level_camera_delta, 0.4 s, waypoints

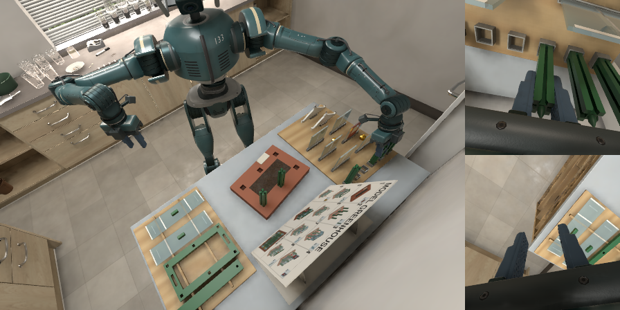R -417 548 471, 1 100 0, 100 -1 -9, 40. L 483 739 489, 13 98 -18, 82 0 58, 20. Base. Camera 1641, -11 81 58, 99 13 0

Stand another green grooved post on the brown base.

R500500500 L471397500500498500480 B500500500
